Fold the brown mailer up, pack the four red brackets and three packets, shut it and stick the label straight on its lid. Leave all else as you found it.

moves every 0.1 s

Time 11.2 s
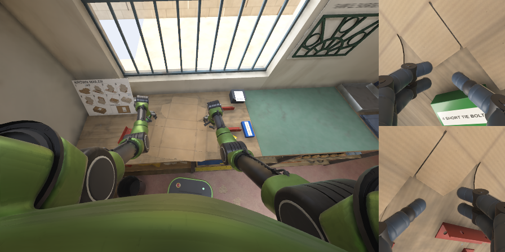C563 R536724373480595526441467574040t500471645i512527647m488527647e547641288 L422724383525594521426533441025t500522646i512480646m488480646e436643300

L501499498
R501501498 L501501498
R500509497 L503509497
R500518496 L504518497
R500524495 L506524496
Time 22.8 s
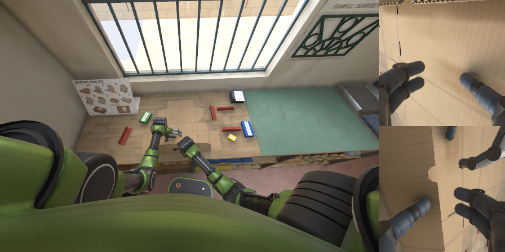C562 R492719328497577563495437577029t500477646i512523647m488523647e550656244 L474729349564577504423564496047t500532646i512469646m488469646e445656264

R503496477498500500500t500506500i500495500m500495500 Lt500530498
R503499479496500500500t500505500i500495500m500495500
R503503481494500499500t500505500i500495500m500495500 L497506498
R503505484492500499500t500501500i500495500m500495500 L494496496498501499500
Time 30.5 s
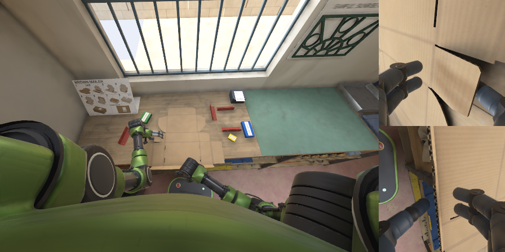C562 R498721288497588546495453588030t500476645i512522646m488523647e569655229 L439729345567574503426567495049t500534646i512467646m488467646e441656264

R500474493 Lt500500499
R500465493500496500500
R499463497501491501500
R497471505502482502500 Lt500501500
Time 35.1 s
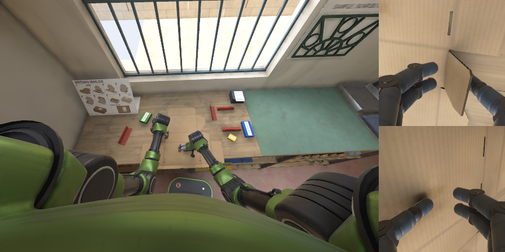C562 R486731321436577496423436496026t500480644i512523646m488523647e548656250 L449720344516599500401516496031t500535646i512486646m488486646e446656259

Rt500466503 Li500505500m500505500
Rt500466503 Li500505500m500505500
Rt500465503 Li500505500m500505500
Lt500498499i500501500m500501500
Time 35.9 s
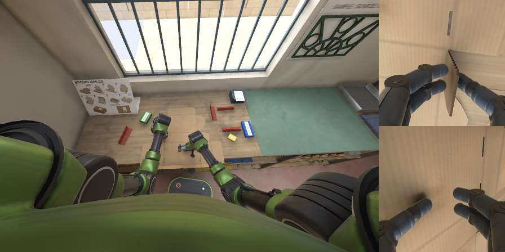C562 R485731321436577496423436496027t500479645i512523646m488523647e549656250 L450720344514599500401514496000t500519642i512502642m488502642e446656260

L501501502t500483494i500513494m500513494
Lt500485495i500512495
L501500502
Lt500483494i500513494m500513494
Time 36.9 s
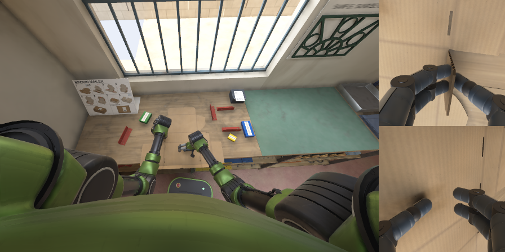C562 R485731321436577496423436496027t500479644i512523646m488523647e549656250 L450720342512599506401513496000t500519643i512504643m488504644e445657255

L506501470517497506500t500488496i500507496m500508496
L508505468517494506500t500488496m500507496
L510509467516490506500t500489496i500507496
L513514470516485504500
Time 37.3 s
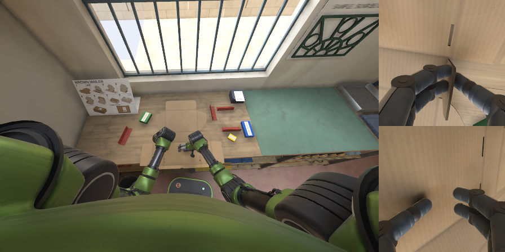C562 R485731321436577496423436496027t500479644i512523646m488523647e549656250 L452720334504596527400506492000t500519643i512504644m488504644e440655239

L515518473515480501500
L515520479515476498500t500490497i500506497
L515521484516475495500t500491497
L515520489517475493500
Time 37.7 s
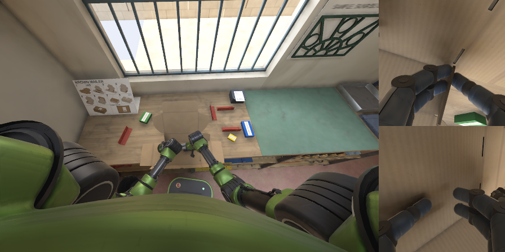C562 R485731321436577496423436496028t500478644i512523646m488523647e548656250 L457725327495589546405510469000t500518643i512504644m488502644e434654235

L514519493517476491500m500510495
L510520496513481492500t500490497i500507496m500512494
L506521498509488494500
L503522499
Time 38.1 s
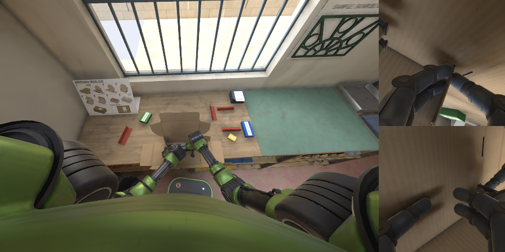C562 R485731321436577496423436495028t500478645i512523646m488523647e549656250 L461730325490581558415523453000t500518643i512504644m488501645e432654237

L502522500
L501517501t500492498
Lt500491497i500507497m500510495
L500515500498500499500
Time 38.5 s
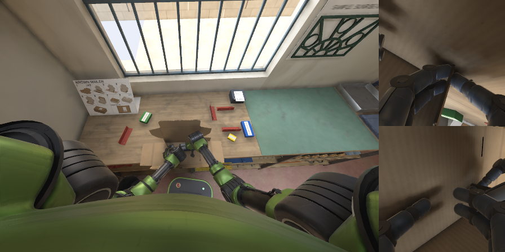C562 R485731322436577497424436495029t500477645i512523646m488523647e548656251 L461733326489578561417527451000t500518642i512504643m488502645e432654238

hold
hold
R504492498t500485504i500496500m500496500
R508475496499502500500t500498502m500495500
R524470487499508501500t500504500i500496500m500495500
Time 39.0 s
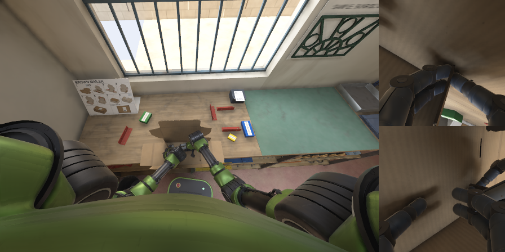C562 R486728321436577496423436496034t500470647i512520646m488520647e549656249 L461732326489579561417527450000t500518642i512505642m488502645e432654238

R540475477500515503500i500496500m500495500
R555486467499519504500t500509499i500496500m500495500
R561492462499520504500t500506499i500496500m500495500
R562494461499520503500t500506500i500496500m500495500
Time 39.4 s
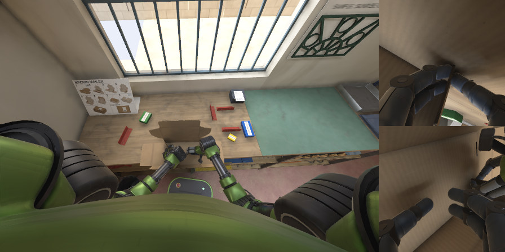C562 R502721312434575508426433511017t500481646i512516646m488515647e558656230 L461733326489579561417527450000t500518642i512505642m488502645e432654237

R561495460500520501500t500505500i500496500m500495500
R560495459500521500500t500505500i500496500m500495500
R559495457500521500500t500505500i500496500m500495500
R557495455500522499500t500505500i500496500m500495500
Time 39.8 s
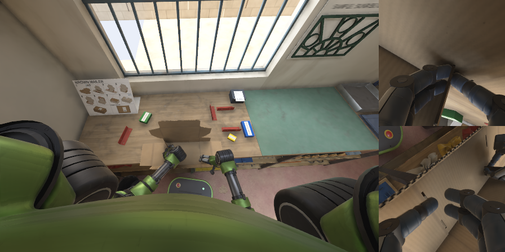C562 R523719298437574524432432528006t500487646i512511646m488509647e559650206 L461733326489579561417526450000t500518642i512505642m488502645e432654238

R554495455500523498500t500505500i500495500m500495500
R542500461500522498500t500505500i500495500
R528507471500519498500t500504500i500495500
R509519487t500503499i500498499m500497499
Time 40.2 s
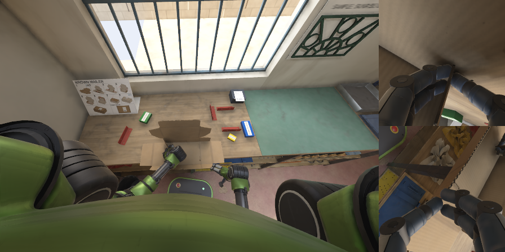C562 R539719284446574539440433544000t500493646i512506647m488505647e547641189 L461733326489579561417527450000t500518642i512505642m488502645e432654238

R495525503499504499500t500511495i500492497m500491496
R492516520499495499500t500519489i500486493m500484492
R493503535499489498500t500521488i500485492m500486494
R490493546498484498500t500514492i500491495m500497500
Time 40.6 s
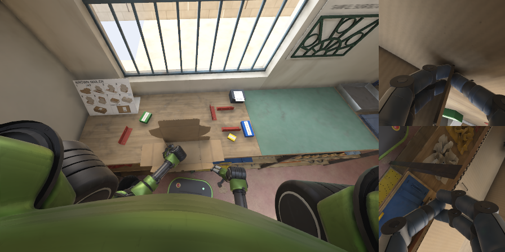C562 R538723287447576539439435544000t500496644i512501645m488494639e550643193 L461733327489578561417527450000t500519642i512504642m488503645e432654239

R483490548498480498500t500512494i500494497m500500502
R473490542497476497500i500493497m500498500
R468487532497474495500t500512493i500492496m500497499
R463488522498471494500t500513493i500491496m500496499
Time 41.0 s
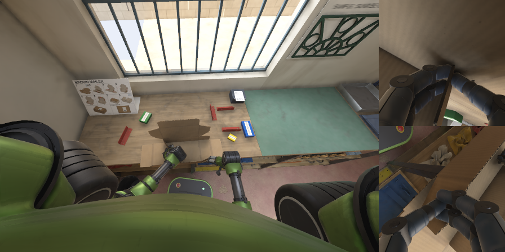C562 R532720298443578525429437531000t500497644i512502645m488496642e557651207 L461733325489579560417527450000t500519642i512505642m488503644e432654237

R460490515498470493500t500514492i500491495
R458495506498469493500i500490495m500495498
R457499498499470493500t500515492
R457504489499472494500t500510495i500501501m500499500
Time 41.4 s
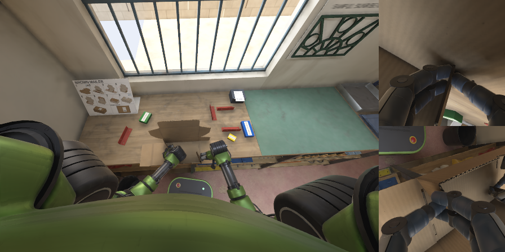C562 R517717302445584500416445501000t500497643i512497642m488496642e560654221 L461733326489579560417526450000t500519642i512505642m488503644e431654237

R462506482500476494500t500503498i500505502m500504502
R474496484500483496500t500498500i500508503m500507503
R487483491500491499500m500507503
R501474504499496501500t500498500
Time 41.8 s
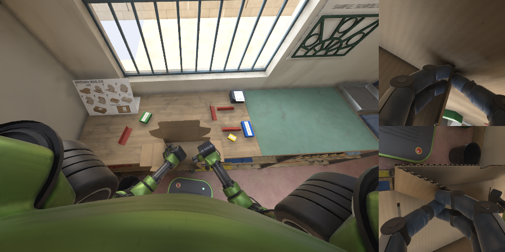C562 R508717297452587489415450482000t500496644i512500643m488497642e563655225 L461733326489579560417527450000t500519642i512505642m488503644e432654237

R514474516498498503500
R529484531496498504500i500506502m500507503
R542496543496497505500t500498500
R550505549496496505500m500508504
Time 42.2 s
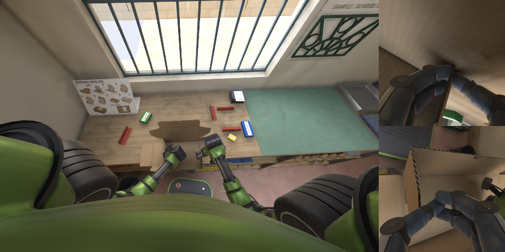C562 R513709303449585485417447481000t500495644i512501643m488497642e558656229 L461733326489579561417527450000t500519642i512505642m488503644e432654238

R554508551497495505500t500497500i500506503m500508504
R555508551498495504500i500506503
R555508552498495505500t500497500m500509504
R553507553498495505500
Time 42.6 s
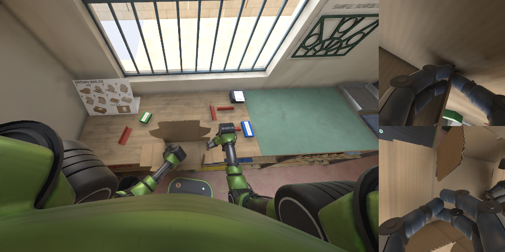C562 R533712321444580478423440478000t500494643i512506646m488497642e554656244 L461733325489579560417526450000t500519642i512505642m488503644e432654237

R548507556499495506500i500499500m500510504
R531506561500494507500
R510506563500494508500t500497501
R488511552500494507500m500510505
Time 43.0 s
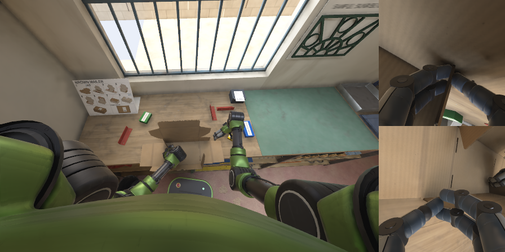C562 R545714338439575474430434475000t500494643i512506646m488498641e557653267 L461733325489579560417526450000t500519642i512505642m488503644e432654237

R475519535500496505500i500499500m500510505
R472528513m500505502
R476531496501502500500t500509495i500492497m500494497
R487523478502507497500t500498501i500499501m500501501
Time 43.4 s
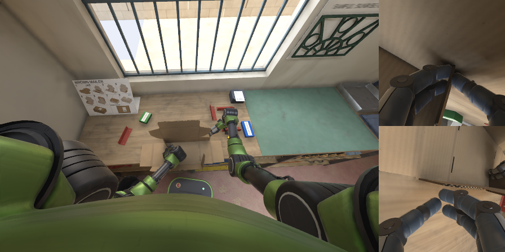C562 R537722348436571471435429472000t500492643i512504646m488506645e556649277 L461733325489579560417526450000t500519642i512505642m488503644e432654237

R494512465502511495500t500497502m500501501
R494501459502515494500
R488496457502518493500t500499501m500500501
R479494460502521493500t500502501
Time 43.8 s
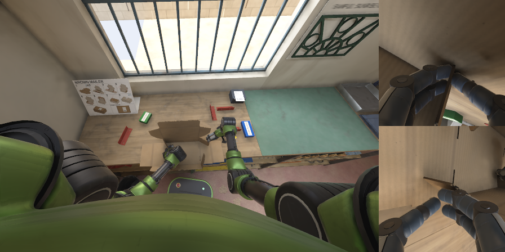C562 R535724338437575480428434479000t500490645i512504647m488507646e554655258 L461733325489579560417526450000t500519642i512505642m488503644e432654237

R471494465501523493500t500501500m500499500
R465496472500525494500t500508496i500493497m500494497
R461498479500527496500t500517490i500486493m500486493
R461500488500529497500t500523486i500482490m500481490
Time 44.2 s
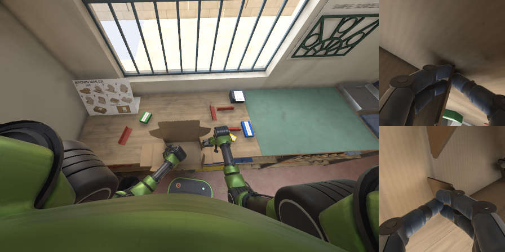C562 R525722327441580499420441500000t500493644i512501646m488504645e554657242 L461733326489579560417526450000t500519642i512505642m488503644e432654237

R461501495500531499500t500515491i500488493m500489494
R463501504500532501500t500507496i500493496m500495497
R466500510501532503500t500501500i500499499m500501500
R472494514501527503500t500496502i500503501m500504502
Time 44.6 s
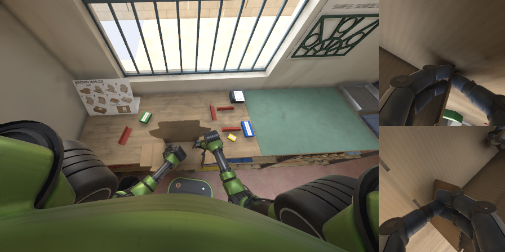C562 R511722327446581523426441532000t500495642i512500645m488501644e555657238 L461733326489579560417526450000t500519642i512505642m488503644e432654237

R480485514501521503500m500504502
R489474509500511502500t500497501
R497468503500502501500
R501475500
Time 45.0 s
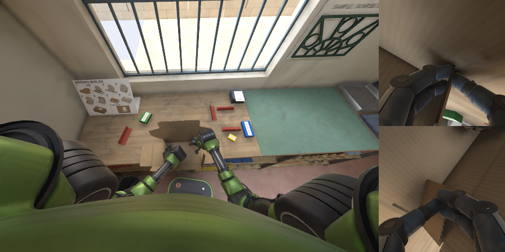C562 R506715330449579533434439544000t500492644i512502646m488504646e554657239 L461733326489579560417526450000t500519642i512505642m488503644e432654237

R502487500m500501500
Rt500509496i500493497m500493497
Rt500517490i500486492m500486492
Rt500521487i500483490m500483491
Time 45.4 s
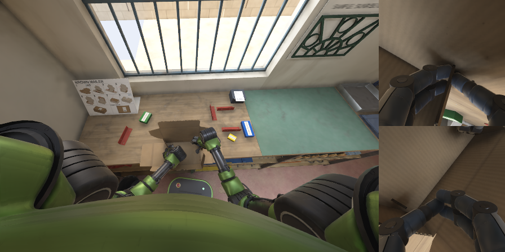C562 R506712329449579533433439543000t500495642i512501645m488502644e555657239 L461733326489579560417526450000t500519642i512505642m488503644e432654237

Rt500513493i500488494m500489495
Rt500506497i500494497m500495498
Rt500499501i500499500m500500501
R499501503t500495502i500503501m500504501
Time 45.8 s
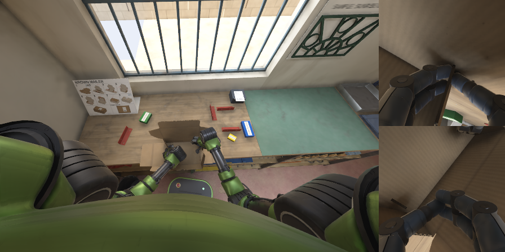C562 R506711329449579533433439543000t500496642i512501645m488501645e555657239 L461733326489579560417526450000t500519642i512505642m488503644e432654237

hold
Rt500497501i500502501
Rm500501501
Rt500501500i500499500m500498500
Rt500511495i500491495m500491496
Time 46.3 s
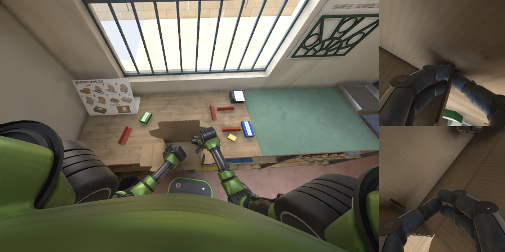C562 R506712330449579533433439543000t500492643i512503646m488504646e554657239 L461733326489579560417526450000t500519642i512505642m488503644e432654237

Rt500520489i500484491m500484491
R505495498499503500500t500517490i500486492m500486493
R516480489499511503500t500498498i500504499m500505499
R530473480500520505500t500473504i500525503m500526503
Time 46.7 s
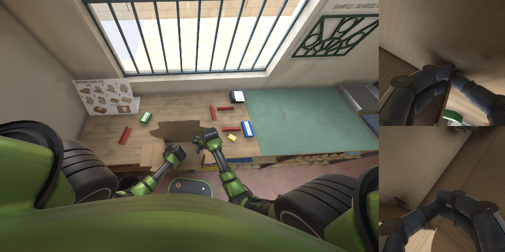C562 R509708328450579536437438548000t500495641i512503644m488503644e555657237 L461733325489579560417526450000t500519642i512505642m488503644e432654237

R546482473501525505500t500466505i500539503m500533503
R556499470503527504500t500467504
R561513469504527502500t500481501i500521500m500521500
R561522469505528501500
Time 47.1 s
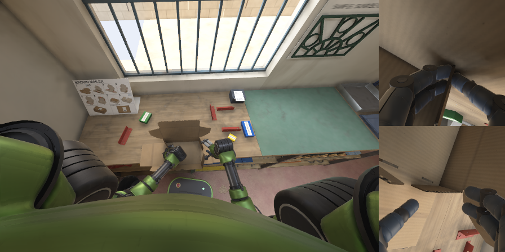C562 R525706319458576550455435561057t500461646i512537647m488534647e559654218 L461733326489579560417526450000t500519642i512505642m488503644e432654238

R560526468505529501500
R558528467506530500500
R555529466506531500500m500501500
R549530468506529499500t500501500i500499499
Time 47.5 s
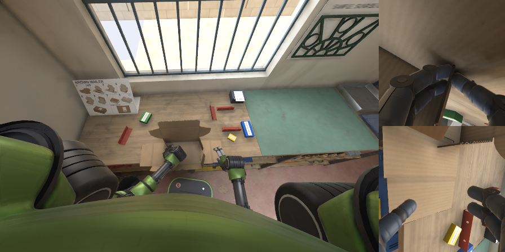C562 R548716307481571568481429568065t500458646i512541647m488540647e554647199 L461733326489579560417527450000t500519642i512505642m488503644e432654238

R539532475505525500500
R527535486504519500500
R514537497
R506534507501505499500
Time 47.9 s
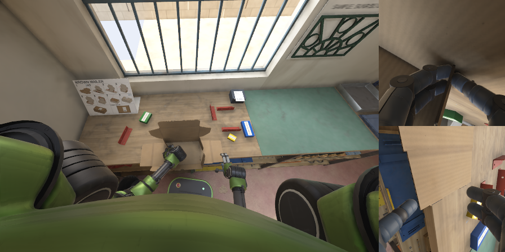C562 R557726302495567574495426567064t500459646i512539646m488540647e547644194 L461733326489579561417527450000t500519642i512505642m488503644e432654238

R501524517
R499510523
R499497523
R499487518
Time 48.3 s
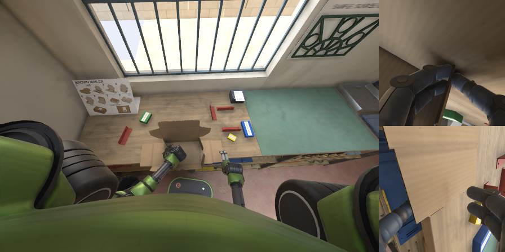C562 R557731308496567574495426567064t500459646i512539646m488540647e550648200 L461733326489579560417526450000t500519642i512505642m488503644e432654238

R498478512500501501500
R497471506500502502500
R496467504500502503500
R494464504500503504500t500501500 L499513500
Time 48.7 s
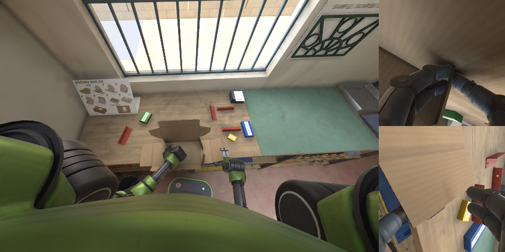C562 R556721310496567574498426567065t500458646i512539646m488540647e550647199 L461733326489579560417526450000t500519642i512505642m488503644e432654238

R489462504501504505500 L499508500
R483460504501505506500 L499504499
R479460503501505506500 L500499500
R475461502501505506500t500503500 L500496500
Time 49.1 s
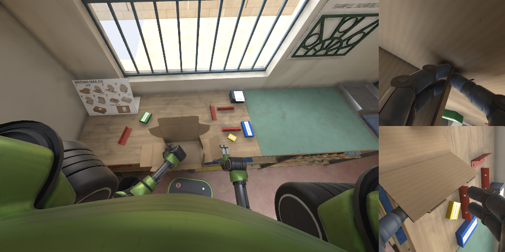C562 R551707310496566575507425566066t500457646i512539646m488540647e553646195 L461732325489580560417526450000t500518642i512503644m488502645e432654236

R471464499501505506500
R469469497500506509500
R471477496498509515500
R475485497496511520500 L500500499t500491498i500509496
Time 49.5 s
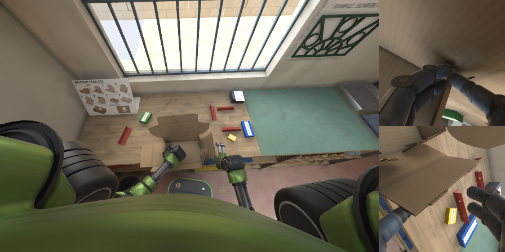C562 R541697310495566575522428566064t500460646i512539646m488540647e561645195 L461731325490580560417526450000t500518642i512504644m488502645e432654236

R480492497494512525500
R483497498492513527500
R485500498491514528500
R486502498490514527500
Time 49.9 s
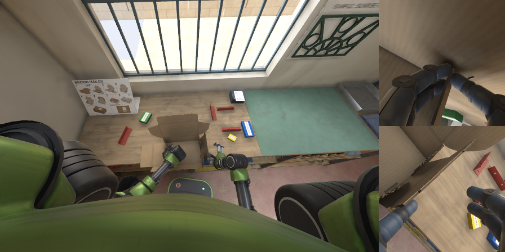C562 R535696309485570570553446566063t500460646i512539646m488540647e557646195 L461731325490580559417526450000t500518643i512504645m488502645e432654236

R487505497488515526500
R487508497487515525500
R487511496485515524500t500499500
R487512496485515524500 Li500509495m500510495
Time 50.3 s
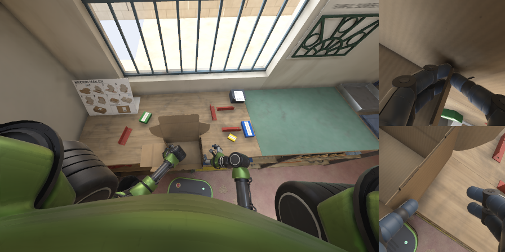C562 R531699308477574563574471561063t500461646i512539646m488540647e552647197 L461731325490580559417526450000t500518643i512504645m488502645e432654236

R487512496484516524500t500498500
R488511495484517523500 L500502500
R490509493484519520500 L500507500
R493507491483521517500t500498500 L500512500
